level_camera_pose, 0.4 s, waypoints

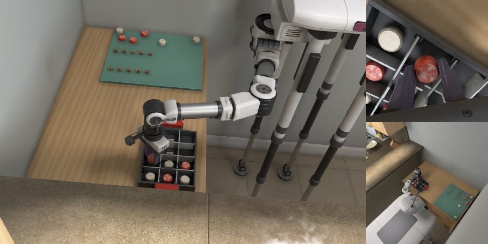R -23 1085 824, -1 100 0, -68 0 74, 31. Base. Camera 1140, 6 74 68, 100 -8 0
R494771456499600500432500574031 B500500500

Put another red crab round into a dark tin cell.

R494778456499600500432500574030
